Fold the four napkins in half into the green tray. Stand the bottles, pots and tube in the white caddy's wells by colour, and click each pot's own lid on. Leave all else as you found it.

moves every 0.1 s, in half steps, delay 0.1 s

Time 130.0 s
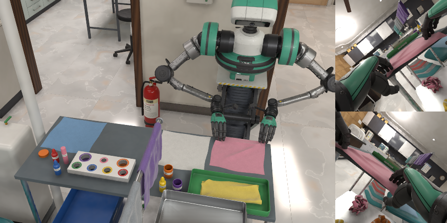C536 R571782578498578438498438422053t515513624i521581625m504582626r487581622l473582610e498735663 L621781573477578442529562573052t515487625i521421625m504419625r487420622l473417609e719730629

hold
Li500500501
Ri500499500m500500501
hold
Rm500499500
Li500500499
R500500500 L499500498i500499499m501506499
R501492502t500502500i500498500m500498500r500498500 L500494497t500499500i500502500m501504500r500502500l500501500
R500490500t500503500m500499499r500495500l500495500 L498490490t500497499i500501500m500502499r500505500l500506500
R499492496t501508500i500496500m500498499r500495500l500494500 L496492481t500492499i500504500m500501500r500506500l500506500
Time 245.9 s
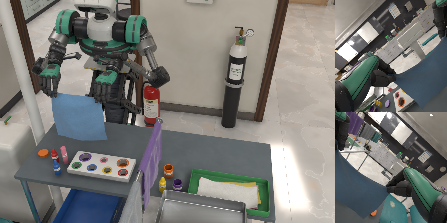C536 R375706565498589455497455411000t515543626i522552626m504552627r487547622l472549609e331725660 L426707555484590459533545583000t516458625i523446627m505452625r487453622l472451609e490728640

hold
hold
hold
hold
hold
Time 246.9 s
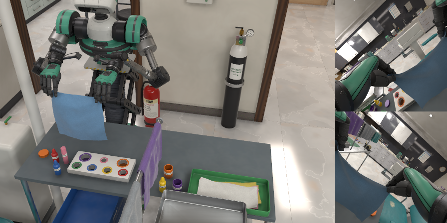C536 R375706565498589455497454411000t515543626i522552626m504552627r487547622l472549609e331725660 L426707555484589458533545583000t516458625i523446627m505452625r487453622l472451609e490728640

hold
hold
hold
hold
hold
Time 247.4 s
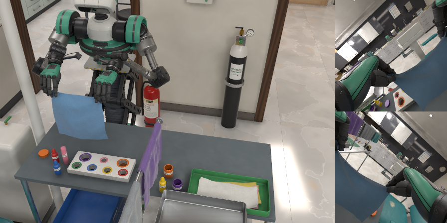C536 R375706565498589455497454411000t515543626i522552626m504552627r487547622l472549609e331725660 L426707555484589458533545583000t516458625i523446627m505452625r487453622l472451609e490728640

hold
hold
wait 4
B500504500
B501510500
B501516500
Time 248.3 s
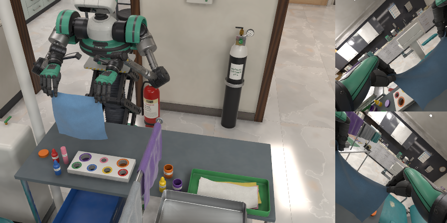C536 R375706565499589454497454411000t515543626i522552626m504552627r487547622l472549609e331725660 L426707555484589458533545583000t516458625i523446627m505452625r487453622l472451609e490728640

B502521500
B502527500
B503533500
B503538500
B503542500
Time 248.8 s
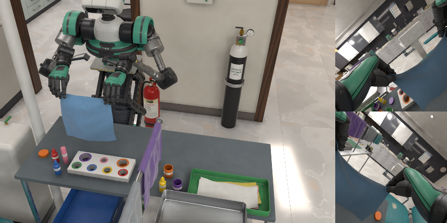C536 R387706562499589454497454411000t515543626i522552626m504552627r487547622l472549609e343725656 L438707551484589458533545583000t516458625i523446627m505452625r487453622l472451609e502728636

B503546500
B504551500
B505555500
B505558500
B505561500
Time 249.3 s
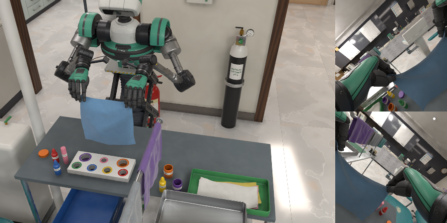C536 R411706555499589454497454411000t515543626i522552626m504552627r487547622l472549609e367725649 L462707544484589458533545583000t516458625i523446627m505452625r487453622l472451609e526728629

B505564500
B505566500
B505567500
B506569500
B506569500
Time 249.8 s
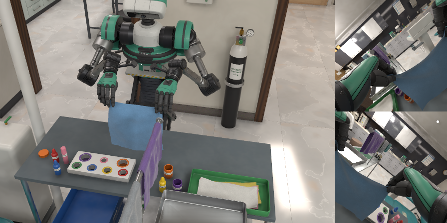C536 R441706546499589454497454411000t515543626i522552626m504552627r487547622l472549609e400725640 L491707536484589458533545583000t516458625i523446627m505452625r487453622l472451609e559728620

B505569499
B505569500
B506569500
B506567500
B505566500
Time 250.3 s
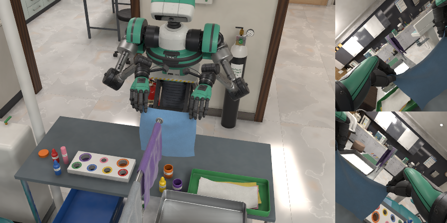C536 R479706535498589454497454411000t515543626i522552626m504552627r487547622l472549609e435725629 L530707524484589458533545583000t516458625i523446627m505452625r487453622l472451609e594728609

B505564500
B505561500
B504557500
B504554500
B504550500
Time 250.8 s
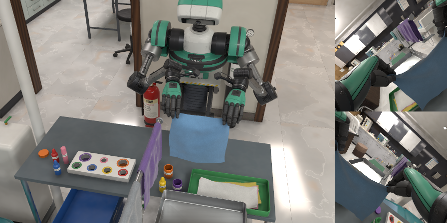C536 R509706526498589455497455411000t515543626i522552626m504552627r487547622l472549609e467725620 L559707516484589458533545583000t516458625i523446627m505452625r487453622l472451609e626728600

B504546500
B503541500
B503536500
B503531500
B502526500
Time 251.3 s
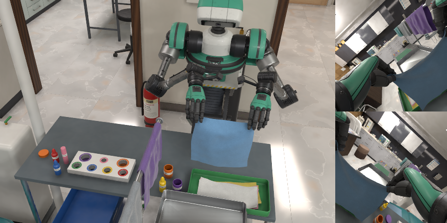C536 R534706519498589455497455411000t515543626i522552626m504552627r487547622l472549609e489725614 L585707508483589459533545583000t516458625i523446627m505452625r487453622l472451609e648728594

B501521500
B501515500
B501509500
hold
hold
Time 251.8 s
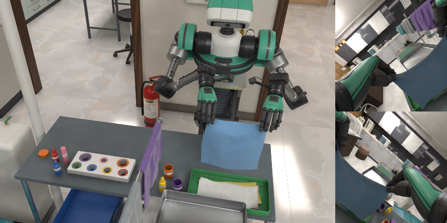C536 R544706516498589455497455411000t515543626i522552626m504552627r487547622l472549609e499725611 L594707506483589458533545583000t516458625i523446627m505452625r487453622l472451609e658728591

hold
hold
hold
hold
hold
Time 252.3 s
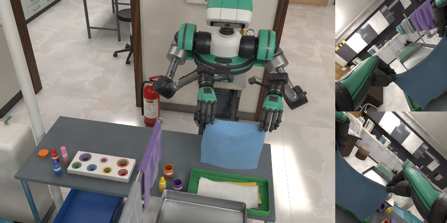C536 R543706516498589454497454411000t515543626i522552626m504552627r487547622l472549609e499725611 L594707506484589458533545583000t516458625i523446627m505452625r487453622l472451609e658728591

hold
hold
hold
R499498496 L500500497
R499500491 L500498493
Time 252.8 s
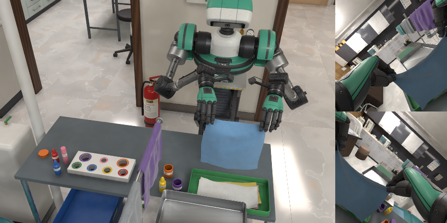C536 R543706516498589455497454411000t515543626i522552626m504552627r487547622l472549609e499725611 L594707506484589458533545583000t516458625i523446627m505452625r487453622l472451609e658728591

R499500488 L499498488
R498500487 L499498484
R499498484 L500498483
R499498484 L500498483498502501500
R499500484e498488494 L500500483
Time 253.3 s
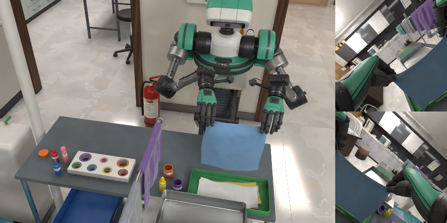C536 R543706512498589455497455411000t515543626i522552626m504552627r487547622l472549609e500724610 L594706502484589458533545583000t516458625i523446627m505452625r487453622l472451609e657727589

R496500481e493484493 L501500480
R498500480e493482493 L500500478
R498502480e495482493 L500500478
R498502480 L501502480
R498506480 L501506480
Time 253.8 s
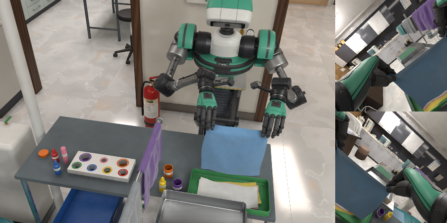C536 R542707507498589455497455411000t515543626i522552626m504552627r487547622l472549609e499720608 L594707496483589458533545583000t516458625i523446627m505452625r487453622l472451609e655726588

R499510484 L502508482
R499510488 L502510486
R500510493 L501510492
R499510496 L501512494
R498512497 L500512497
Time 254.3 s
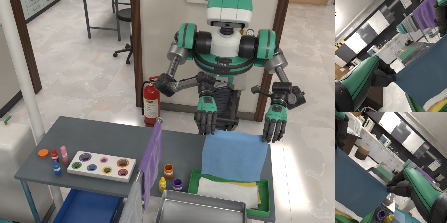C536 R542709504499589455497455411000t515543626i522552626m504552627r487547622l472549609e500720607 L594709492483589458533545583000t516458625i523446627m505452625r487453622l472451609e654725587

R499510498 L502510499
R499506498
R500502500 L500500500
L500500500
hold
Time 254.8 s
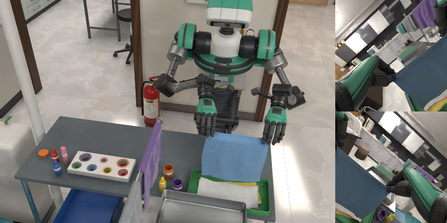C536 R542711503498589455497455411000t515543626i522552626m504552627r487547622l472549609e500720608 L594711492483589458533545583000t516458625i523446627m505452625r487453622l472451609e654726588

hold
hold
hold
L503498500
hold
hold
